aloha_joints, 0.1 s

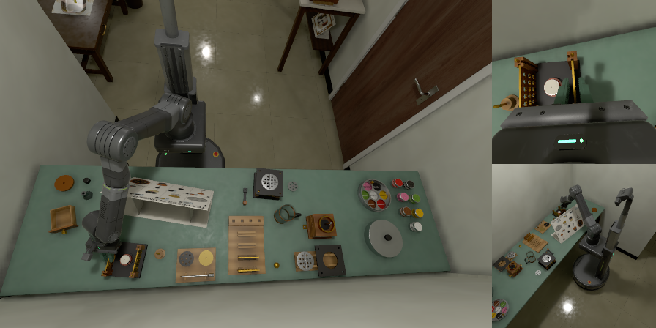R joints 20 58 73 23 18 -32, 686 -269 885, 54 -7 -84, -14 -99 0, 18. Torso joints 512. Base. Camera 700 159 2003, -37 15 -92, 5 99 14
[0.357, 1.004, 1.276, 0.397, 0.320, -0.565, 0.17, 0.512, 0.000, 0.000, 0.000]

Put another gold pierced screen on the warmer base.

[0.341, 0.970, 1.291, 0.378, 0.339, -0.544, 0.20, 0.512, 0.000, 0.000, 0.000]
